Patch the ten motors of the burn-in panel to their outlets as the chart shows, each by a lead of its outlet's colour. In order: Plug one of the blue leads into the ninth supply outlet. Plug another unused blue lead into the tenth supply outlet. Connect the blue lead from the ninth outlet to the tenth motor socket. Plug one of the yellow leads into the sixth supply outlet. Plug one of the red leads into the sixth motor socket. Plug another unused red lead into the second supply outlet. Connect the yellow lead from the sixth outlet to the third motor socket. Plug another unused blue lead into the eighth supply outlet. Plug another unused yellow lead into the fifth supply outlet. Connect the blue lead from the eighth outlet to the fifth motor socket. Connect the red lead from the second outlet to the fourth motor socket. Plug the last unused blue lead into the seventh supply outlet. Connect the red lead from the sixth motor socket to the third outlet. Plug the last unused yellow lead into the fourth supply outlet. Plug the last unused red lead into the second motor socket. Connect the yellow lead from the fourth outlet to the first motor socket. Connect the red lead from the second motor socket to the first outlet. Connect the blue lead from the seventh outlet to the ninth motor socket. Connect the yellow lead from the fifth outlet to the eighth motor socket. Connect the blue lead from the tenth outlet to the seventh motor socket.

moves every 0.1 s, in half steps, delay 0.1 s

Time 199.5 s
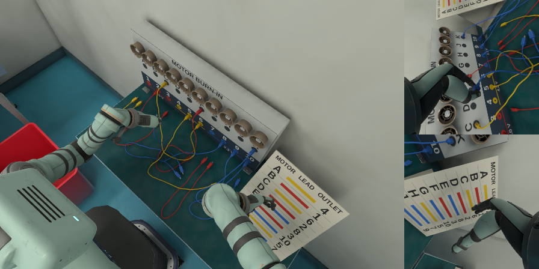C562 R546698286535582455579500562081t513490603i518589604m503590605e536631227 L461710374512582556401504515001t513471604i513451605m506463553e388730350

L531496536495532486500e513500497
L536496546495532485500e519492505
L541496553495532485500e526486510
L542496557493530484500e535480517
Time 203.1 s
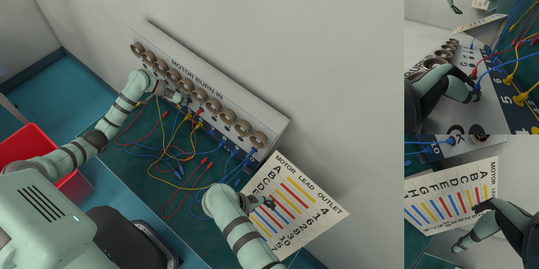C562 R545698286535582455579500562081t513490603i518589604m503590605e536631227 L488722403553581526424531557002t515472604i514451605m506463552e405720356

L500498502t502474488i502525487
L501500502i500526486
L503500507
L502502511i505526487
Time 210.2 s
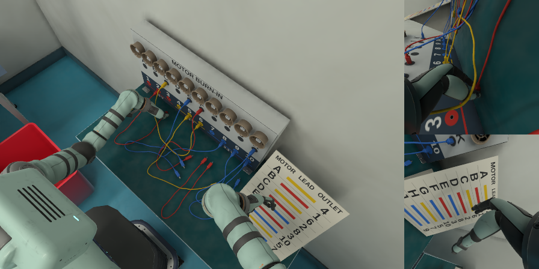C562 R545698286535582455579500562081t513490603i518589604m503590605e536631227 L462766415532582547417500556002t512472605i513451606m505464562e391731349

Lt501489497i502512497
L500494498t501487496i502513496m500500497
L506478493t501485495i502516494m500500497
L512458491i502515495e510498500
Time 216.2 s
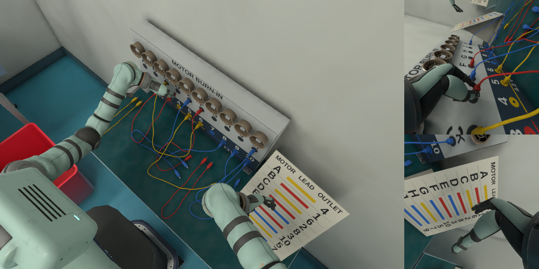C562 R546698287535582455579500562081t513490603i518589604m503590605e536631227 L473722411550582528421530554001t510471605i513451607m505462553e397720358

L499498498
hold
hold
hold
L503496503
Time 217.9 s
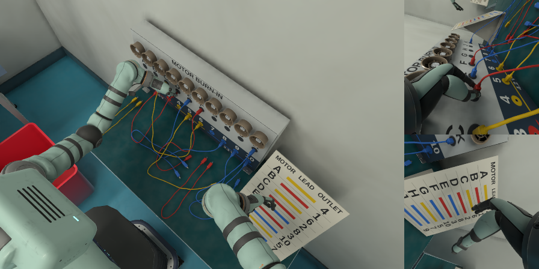C562 R546698286535582455579500562081t513490603i518589604m503590605e536631227 L475722414550582528421530554001t512471605i514452607m505462553e399718360

L502498509
L502500511
hold
hold
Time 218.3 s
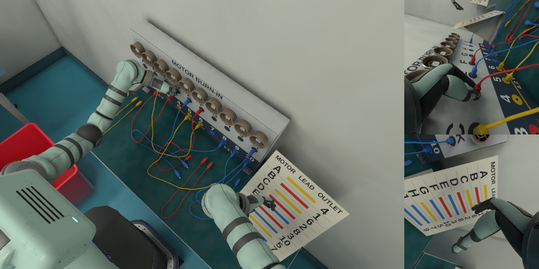C562 R545698286535582455579500562081t513490603i518589604m503590605e536631227 L475722415550582528421530554001t512471605i514452606m505462553e400717360

hold
L503498505
L505498505
L506498508
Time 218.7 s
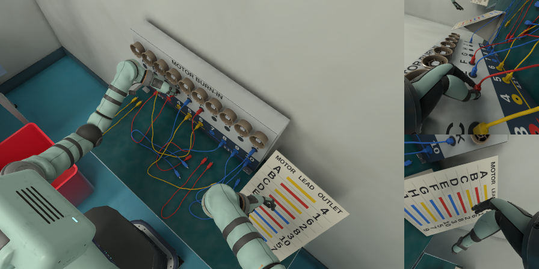C562 R545698286535582455579500562081t513490603i518589604m503590605e536631227 L475722415550582528421530554001t512471605i514452606m505462553e400716360

L508500510
L507500512
L506498510
L504500509
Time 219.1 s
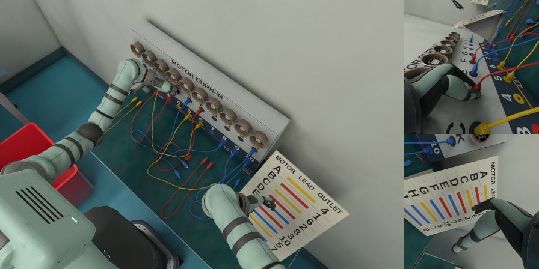C562 R545698286535582455579500562081t513490603i518589604m503590605e536631227 L476722416550582528421530554001t513471605i514452606m505462553e401715361

hold
L498498501
L493496494e498512491
L493496494
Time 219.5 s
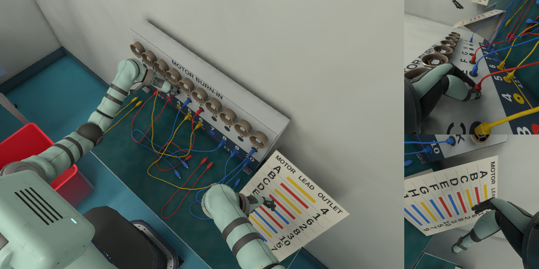C562 R545698286535582455579500562081t513490603i518589604m503590605e536631227 L476722415550582528421530554001t513471605i514452606m505462553e401715361

L495496495
hold
Lt506471487i505529485
Lt505477491i504523490
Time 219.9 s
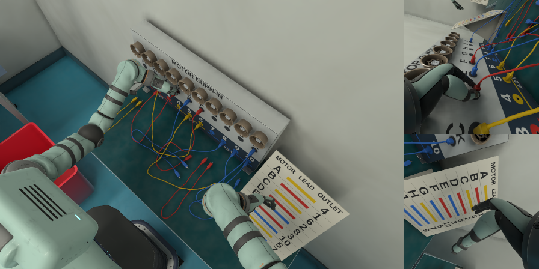C562 R546698287535582455579500562081t513490603i518589604m503590605e536631227 L476722415550582528421530554001t511471605i514452606m505462553e401717360

Lt502492498i501508498
Lt500501500i500500499
Lt500501500i500499500
Lt500502500i500499500
Lt501502500i500499500
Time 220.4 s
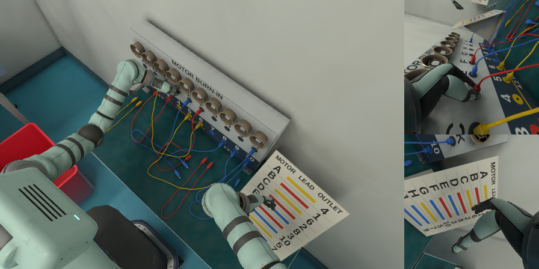C562 R546698287535582455579500562081t513490603i518589604m503590605e536631227 L476722415550582528421530554004t510473605i513450607m505462553e401717360

Lt501505499i500496499m500500501
Lt502506499i500492498m500500502
Lt501504500i499494499m500501506
Lt501502500i499497500m500501504
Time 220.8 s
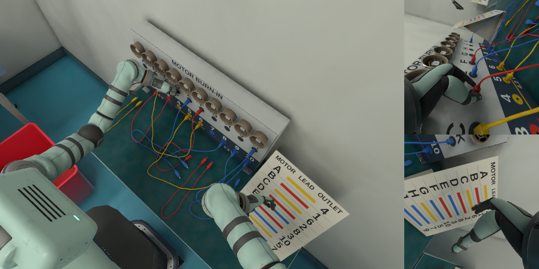C562 R545698286535582455579500562081t513490603i518589604m503590605e536631227 L475722415550582528421530554012t511478604i513444605m505463554e400717360

L497494497t501500500m500500505
L486478490i500501500
L474464481m500499503
L457462465503502503500m500500502
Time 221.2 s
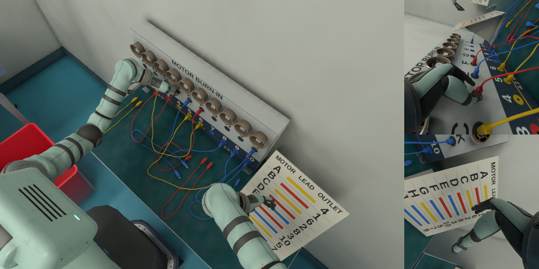C562 R546698287535582455579500562081t513490603i518589604m503590605e536631227 L473719414550582528421530554013t512478605i513443606m505463560e399717360

L440466451508504508500
L425470445514508511500m500500501
L417474443517510516500m500500501e426510499
L412476444518510519500m500500501e424502500
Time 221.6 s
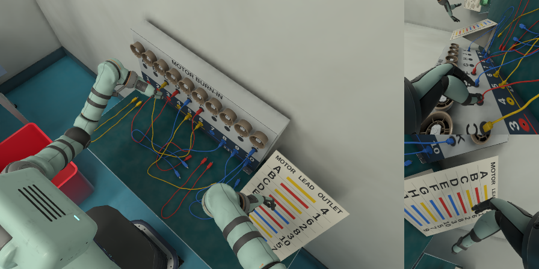C562 R545698286535582455579500562081t513490603i518589604m503590605e536631227 L459712404546582534421520558013t513478605i513443606m505463561e387721359

L416478447521512517500e420494500
L432482455517510514500e432490500
L452486468510506511500e452490501
L475492484505504505500
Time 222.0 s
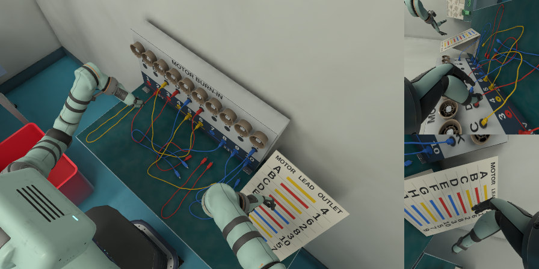C562 R545698286535582455579500562081t513490603i518589604m503590605e536631227 L443708394539581543424502565012t513478605i513443605m505463562e370721359

L491496496
hold
hold
hold
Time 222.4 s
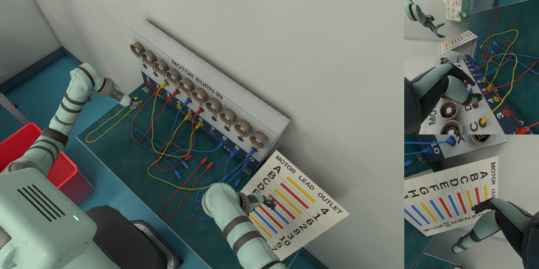C562 R546698287535582455579500562081t513490603i518589604m503590605e536631227 L440708393538581544424500566012t513478605i513443605m505463562e367721359

Ri499500500m500494500
Ri498500500m500472495
Ri496500500m501453477
Ri496500500m502457464
Rm503477467
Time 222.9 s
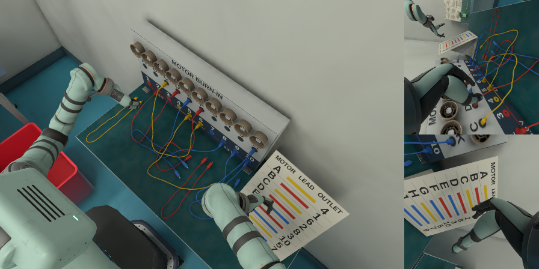C562 R545698287535582455579500562072t513490603i516589604m502560599e536631227 L440708393538582544424500566012t513478605i513443605m505463562e367721359

hold
Rm500498493
Rm500499495
B500501500
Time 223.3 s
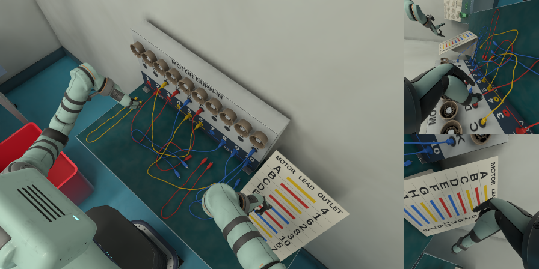C562 R545698287535582455579500562060t513489603i513588604m505537566e536631227 L440708393538582544425500566012t513478605i513443605m505463562e367721359

B500509500
B500524501
B500539501
L486502509498500500500 B500546502
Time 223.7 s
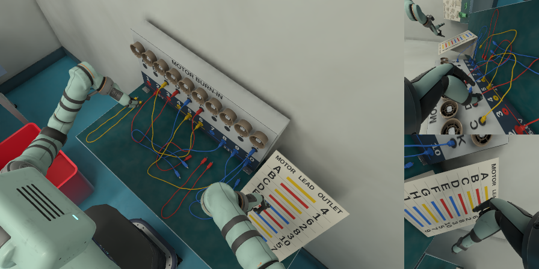C562 R544699288535583456579500562060t513489603i513588604m505536563e532631230 L438707395537581544424499565012t513478605i513443605m505463562e363721362

L488502507 B500545502
B500537501
B500521501
hold
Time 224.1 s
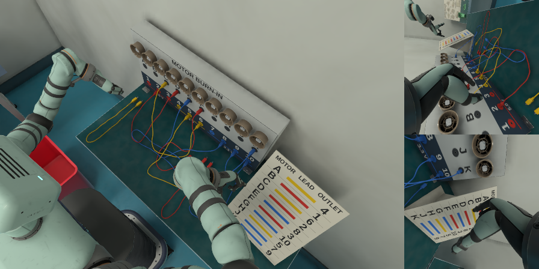C562 R526697305536581455578500562060t513489603i513588604m505536562e518631243 L420709410538582543424501565012t513478605i513443605m505463562e348720374

hold
hold
hold
hold
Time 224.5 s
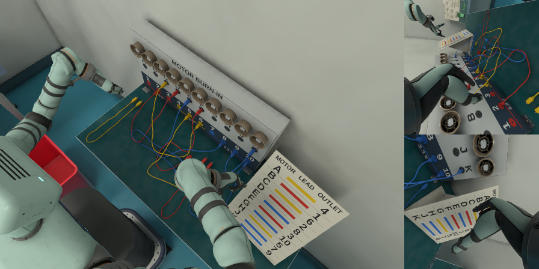C562 R528698303535582456578500562060t513489603i513588604m505536562e517631244 L422708408537582544424499565012t513478605i513443605m505463562e347720375

hold
hold
hold
hold
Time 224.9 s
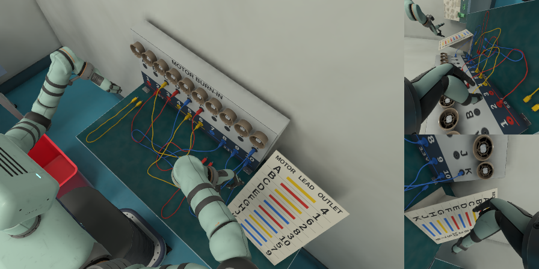C562 R526698305536582455578500562060t513489603i513588604m505536562e517631245 L420708410537582544424500565012t513478605i513443605m505463562e347720375

hold
R498496501
R492498515
R485502536498498500500
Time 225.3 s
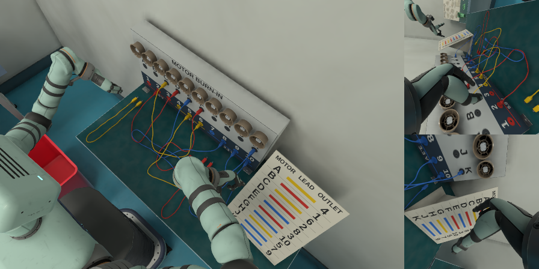C562 R526698304536582455578500562060t513489603i513588604m505536562e517631245 L421708409537582544424500565012t513478605i513443605m505463562e347720375

R476506560e484490576
R462510581498496500500e470486600
R446514596e459492614
R428520604500494500500e444500622
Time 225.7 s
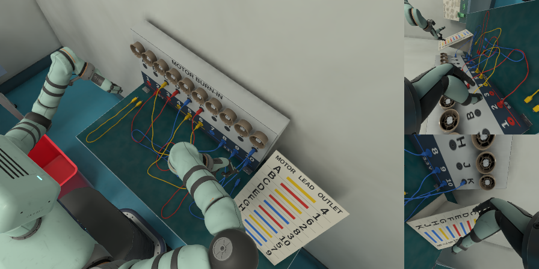C562 R521699317537581454577501563060t513489603i513588604m505536562e513629260 L421708409537582544424500565012t513478605i513443605m505463562e347720375

R414526605502492499500e429508625
R405532597502494499500e421514615
R404536584504494501500e421522599
R411534565503494503500e428524578
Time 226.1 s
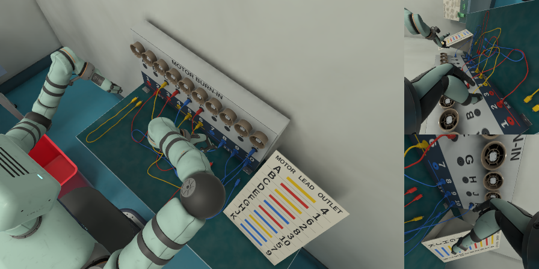C562 R504706340539580455575500566060t513489603i513588604m505536562e498630287 L421708410537582544424500565012t513478605i513443605m505463562e347720375

R425528546503494503500e442522556
R448518527e461518536
R475508511e482510516
hold
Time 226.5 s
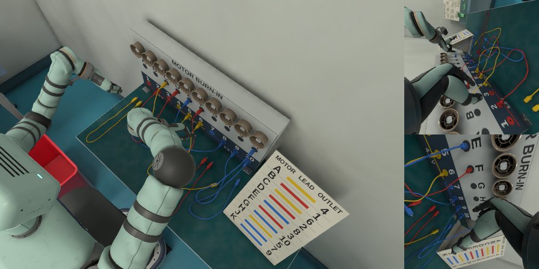C562 R488713352540581457573500568060t513489603i513588604m505536562e485634301 L420708410537582544424500565012t513478605i513443605m505463562e347720375

hold
hold
hold
R501524496503500503500t500505501i500494501
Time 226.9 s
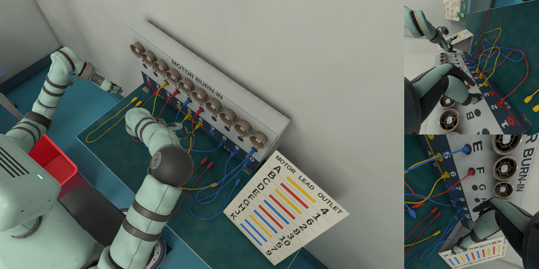C562 R487713353539582458573500569060t513489603i513588604m505536562e484634301 L421708410537582544424500565012t513478605i513443605m505463562e347720375

R501556496507500506500t500511501i500489501
R503580497510500509500t500512501i500488500
R503594497512498511500t500513500i500492499
R501600494512498511500t500512500i500492499
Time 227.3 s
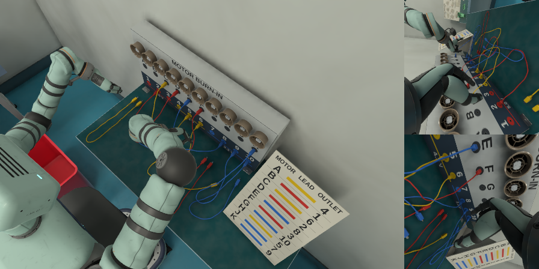C562 R487724353536585461573500569045t513499605i513576606m505536562e487641303 L420708410537582544424500565012t513478605i513443605m505463562e347720375

R501600494512500511500t500512500i500489500
R501598496512500511500t500512500i500488500e519584507
R499594496510500509500t500510500i500488500e516584504
R501578496t500508500i500495500
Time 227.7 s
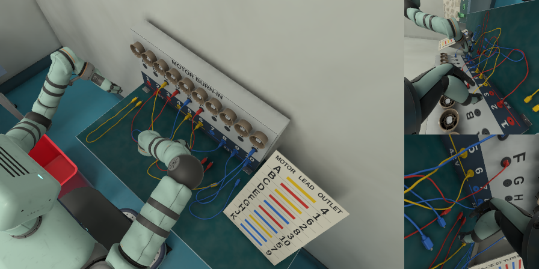C562 R487748353529590469573500569024t513513605i513564605m505536562e492658305 L421708410537582544424500565012t513478605i513443605m505463562e347720375

R501556496t500502500i500496500
R500526498t500503500
Rt500505499i500493499m500500499
Rt500502500i500499500m500501500
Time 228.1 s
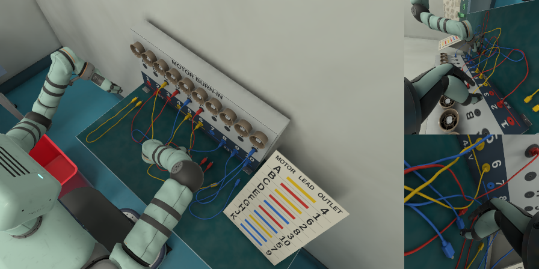C562 R487761353528591470573500569015t513520605i513558605m505536562e492669306 L421708410537582544424500565012t513478605i513443605m505463562e347720376

Rt500506499i500494499
R499498496t500499500i500502500m500500501
R501506496
R501514496499502498500
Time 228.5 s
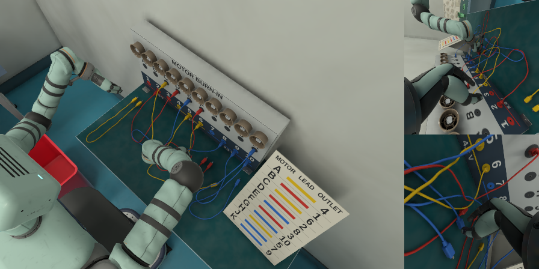C562 R487761353528592471573500569008t513524604i513553605m505537562e492669306 L421708410537582544424500565012t513478605i513443605m505463562e347720375

R501516496497504497500
R501514496
hold
R500500498
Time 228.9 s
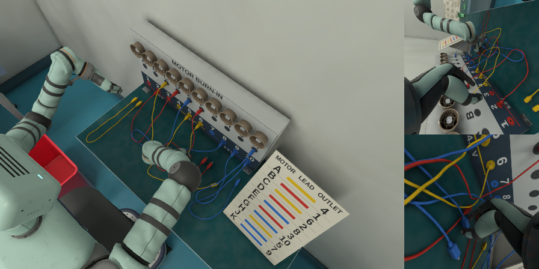C562 R487765352528591469574500567012t513522604i513556605m505537563e490672307 L420708410537582544424500565012t513478605i513443605m505463562e347720375

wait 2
Rt500502500i500499500
Rt500505500i500497500
Ri500497500
Rt500504500i500497500
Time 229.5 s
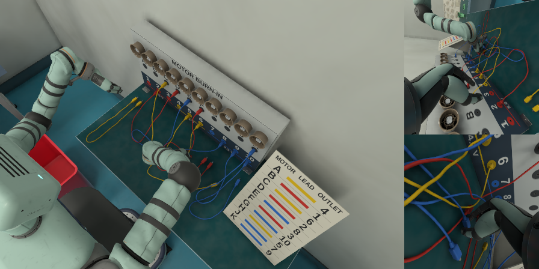C562 R487765352528591469574500567010t513523604i513555605m505537563e490672307 L421708410537582544424500565012t513478605i513443605m505463562e347720375

Rt500504500i500496500
hold
Rt500504500i500496500
Rt500502499i500498499
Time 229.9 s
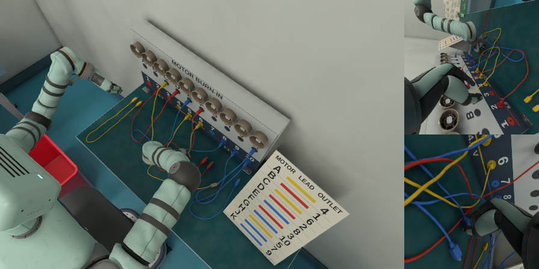C562 R487765352528591469574500567004t513528604i513552605m505536563e490672307 L421708410537582544424500565012t513478605i513443605m505463562e347720375

Rt500508497i501492497m500500498
Rt501513495i502487495m500500497
Rt501515495i502486495
Rm500500497
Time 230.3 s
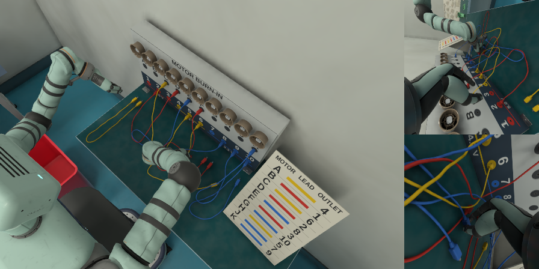C562 R487765352528591469574500567001t513529604i513550605m505537561e490672307 L421708410537582544424500565012t513478605i513443605m505463562e347720375

Rm500500497
hold
Rm500500497
R500492498t502516493i503483493
R501470496t503519492i504480492m500500497
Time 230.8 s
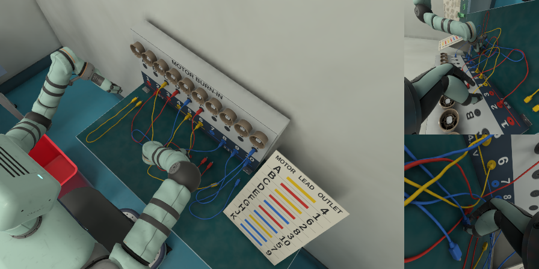C562 R487765352528591469574500567001t513530604i513550605m505537557e490672307 L421708410537582544424500565012t513478605i513443605m505463562e347720375

R501442496t503520492i504480491
R500416498i504479491m500500498
R500400498t502521491i504480491m500501498
R500392498498498500500e511426480
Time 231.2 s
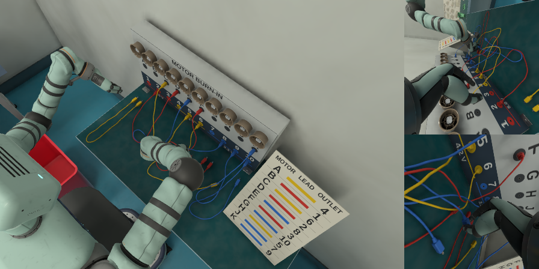C562 R487751352528591469574500568001t513530604i513550605m506537554e492663306 L421708410537582544424500565012t513478605i513443605m505463562e347720375

R504398501499492498500
R509432506499480498500
R514468511497470497500
R515488516497464497500
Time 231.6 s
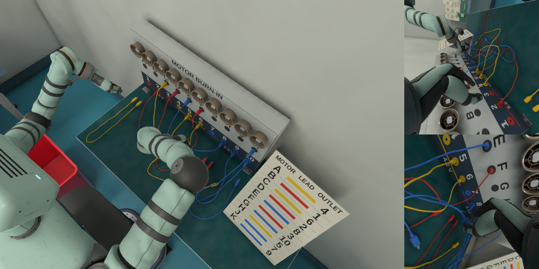C562 R489734354533590472566500576001t513530604i513550605m506538553e494648301 L420708409537582544424500565012t513478605i513443605m505463562e347720375

R515496516499464498500
R515496514499464498500
R514496511499464496500
R514498511501464496500
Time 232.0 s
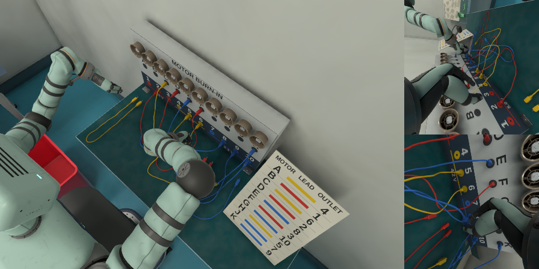C562 R492733358542589480542500591001t513530604i513550605m506538553e497646298 L421708410537582544424500565012t513478605i513443605m505463562e347720375

R514498511500464498500
R516498512499464498500
R516498512499464496500
R516498512501464496500
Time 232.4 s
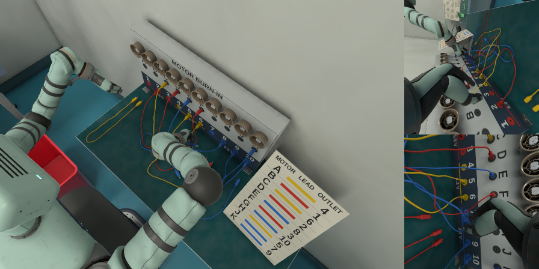C562 R496733362548587492515500599001t513530604i513550605m506538553e502646294 L421708410537582544424500565012t513478605i513443605m505463562e347720375

R516496512500464498500
R516496512500464498500
R516498512503464497500
R516498512503464497500
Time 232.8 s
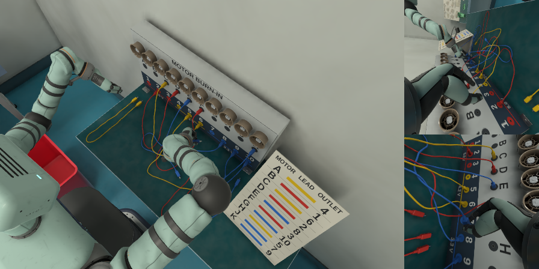C562 R499733365551586506488500599001t513530604i513550605m506538553e506647289 L421708410537582544424500565012t513478605i513443605m505463562e347720375

R516496512500464498500
R516496512502464499500
R516498512503464497500
R518498512503464497500
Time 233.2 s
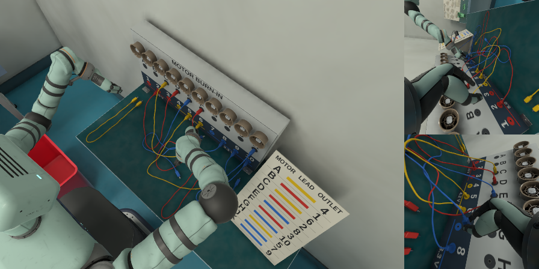C562 R502733369549584521461500592001t513530604i513550605m506538553e510649285 L421708410537582544424500565012t513478605i513443605m505463562e347720375

R516498512502464499500
R518498512502464499500
R518500512503464497500
R514520510503468497500
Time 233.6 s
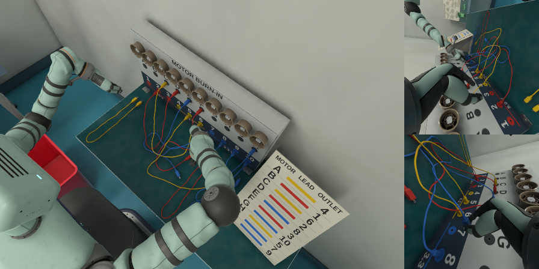C562 R506733373543583535437500578001t513530604i513550605m506538553e512650283 L421708410537582544424500565012t513478605i513443605m505463562e347720375

R512546509502474499500
R510564509502484500500
R509570506
R511556513
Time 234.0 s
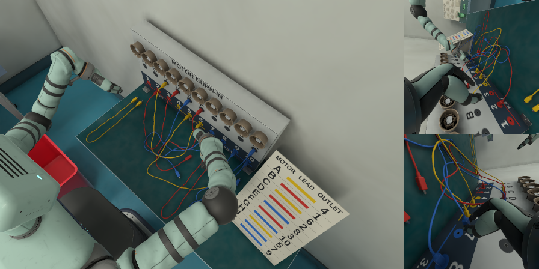C562 R509745376537582543425500566001t513530604i513550605m506538553e512660286 L421708410537582544424500565012t513478605i513443605m505463562e347720375

R516534518
R510514511
hold
hold
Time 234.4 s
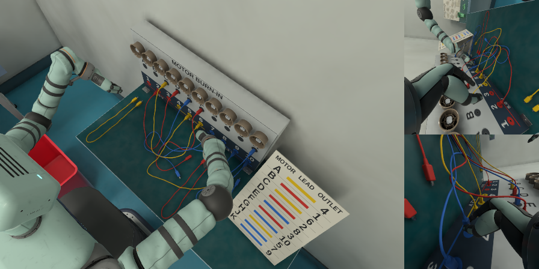C562 R511752379537582543425500566001t513530604i513550605m506538553e510669289 L421708410537582544424500565012t513478605i513443605m505463562e347720375

hold
hold
R505500503
R509500506498498501500
R507498506
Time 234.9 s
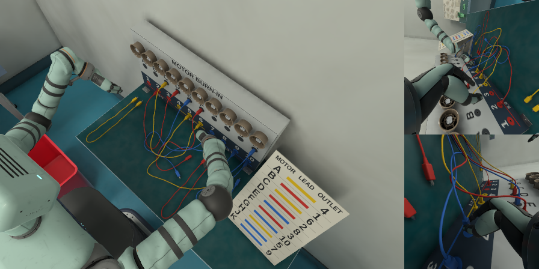C562 R512752379538582543425499566001t513530604i513550605m506538553e510669289 L421708410537582544424500565012t513478605i513443605m505463562e347720375

R505496505
R503496503
R505496503
hold
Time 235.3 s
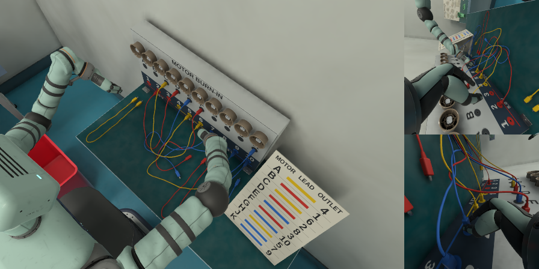C562 R513752381536583542424500565001t513530604i513550605m506538553e508669292 L420708410537582544424500565012t513478605i513443605m505463562e347720375

R504498501
hold
hold
R506498499t502524489i505476488
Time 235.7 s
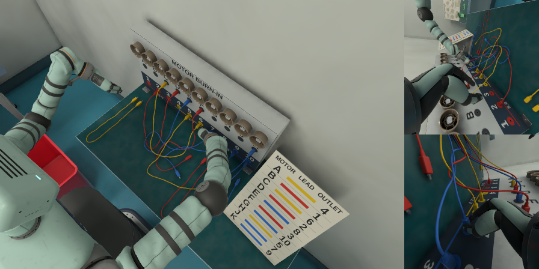C562 R513752381536583542424500565001t514530604i513550605m506538553e508670292 L420708410537582544424500565012t513478605i513443605m505463562e347720375

R508498502t502526488i505474487
R510498502t502526487
R512498503i505473486
Rt501526487
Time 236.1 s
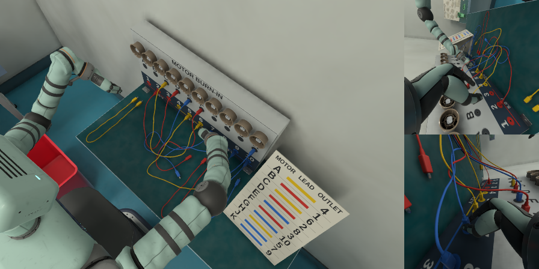C562 R514752382536583543424500565000t514531604i514550605m506538553e507670293 L420708409537582544424500565012t513478605i513443605m505463562e347720375

hold
hold
R511498505
R515498508
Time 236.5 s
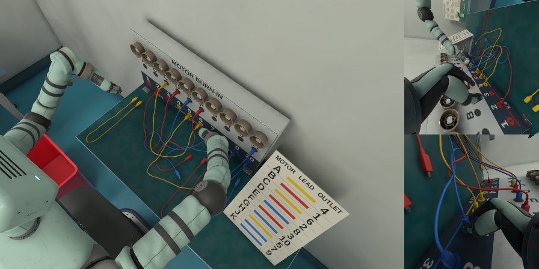C562 R514752382536583543424500565000t514531604i514550605m506538553e507670293 L420708409537582544424500565012t513478605i513443605m505463562e347720375

R516498510
R514500510
R513498505
R511500505
